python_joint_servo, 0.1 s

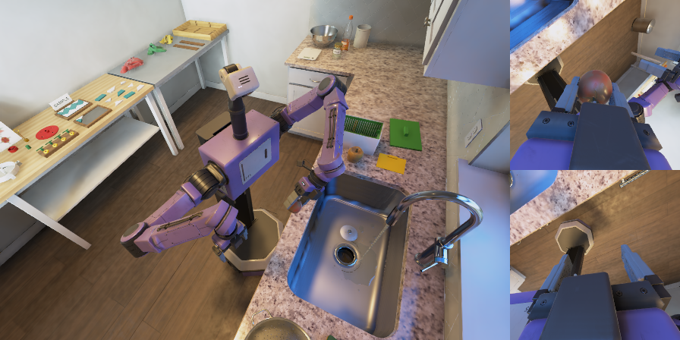R joints 158 90 55 131 -5 -150 108, 324 -335 1159, 0 0 -100, 0 -100 0, 94. L joints 140 19 56 101 12 -64 37, 388 -77 1176, -26 -58 -77, -30 -71 64, 56. Torso joints 791. Base. Camera 639 -480 1945, -48 43 -76, 73 68 -7
right.servo_j([2.749, 1.564, 0.959, 2.294, -0.091, -2.613, 1.888])
right.gripper.move(0.094)
left.servo_j([2.444, 0.339, 0.984, 1.771, 0.203, -1.110, 0.642])
left.gripper.move(0.056)
torso.move(0.791)
base.move(0.000, 0.000, 0.000)

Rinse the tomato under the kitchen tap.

right.servo_j([2.749, 1.561, 0.959, 2.294, -0.092, -2.611, 1.887])
left.servo_j([2.319, 0.446, 0.960, 1.825, 0.259, -0.921, 0.667])
left.gripper.move(0.051)
